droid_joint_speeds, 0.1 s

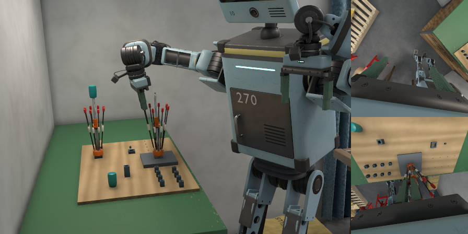R joints 132 78 -112 120 -72 101 -115, 315 -387 255, -18 3 -98, -38 -93 4, 8. L joints 130 69 -86 120 116 -111 56, 322 334 377, 0 0 -100, 0 -100 0, 110. Torso joints 506. Base. Camera 1262 924 625, -62 -74 -25, -76 65 -4

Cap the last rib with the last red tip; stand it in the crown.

[-0.06, 0.01, -0.02, 0.05, -0.05, -0.07, 0.02, 1.00, 0.00, 0.00, 0.00, -0.01, 0.00, 0.00, -0.01, 0.00, 0.000, 0.000, 0.000, 0.00]
